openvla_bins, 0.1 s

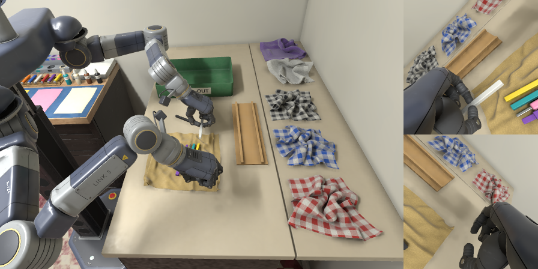R 3 123 669, 7 71 70, 99 -12 2, 9, tips 18 30 106, 18 64 108, 6 43 74, -10 40 66, -22 39 60. L 3 -29 883, 7 72 70, -98 -7 17, 0, tips 19 -35 107, 19 -54 108, 7 -45 63, -10 -42 56, -22 -41 51. Base. Camera 641, -7 -72 -70

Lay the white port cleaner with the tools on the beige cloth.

128 128 128 128 128 128 23 128 128 128 128 128 128 128 128 128 128 128 128 128 128 128 123 138 120 128 130 130 1 128 128 128 128 128 128 128 128 128 128 128 128 128 128 128 128 128 128
